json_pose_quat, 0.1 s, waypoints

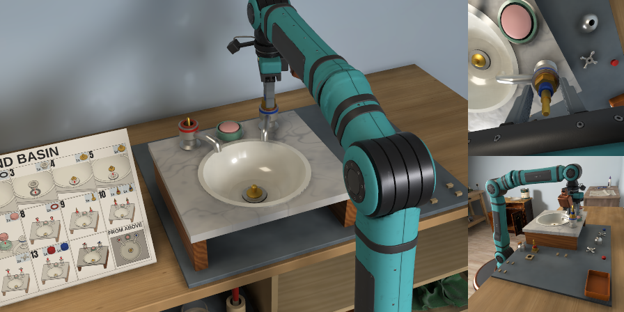R 692 32 215, 0 0 -100, 98 -20 0, 44. Camera -496 402 924, 79 -18 -58, -25 -97 -3
{"arm": {"position": [0.692, 0.032, 0.215], "rotation": [0.002, 0.775, 0.632, -0.001], "gripper": 0.044}}

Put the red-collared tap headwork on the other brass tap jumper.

{"arm": {"position": [0.692, 0.032, 0.235], "rotation": [0.003, 0.772, 0.636, -0.002]}}
